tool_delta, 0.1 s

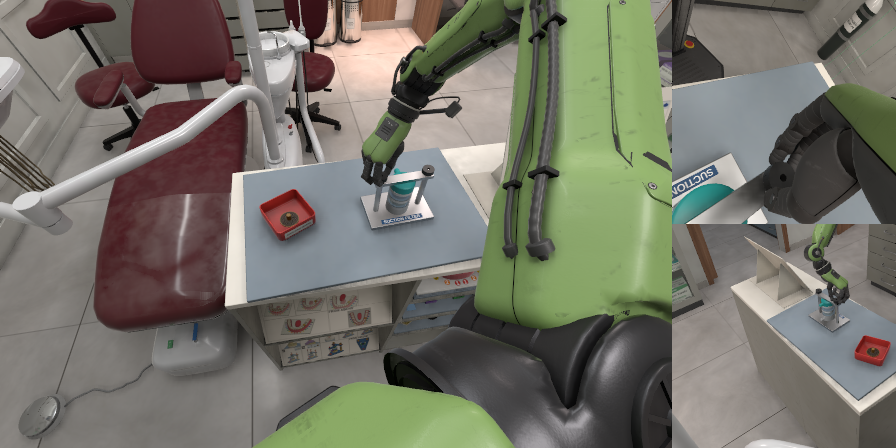R 106 482 486, 5 99 11, -73 11 -68, 20, tips 14 29 124, 24 63 125, 6 64 124, -10 41 58. Base. Camera 635, 0 81 59, 100 0 0

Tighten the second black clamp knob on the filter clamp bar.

R500499499500503536485t502510497i499495498m500497499r500500499 B500500500
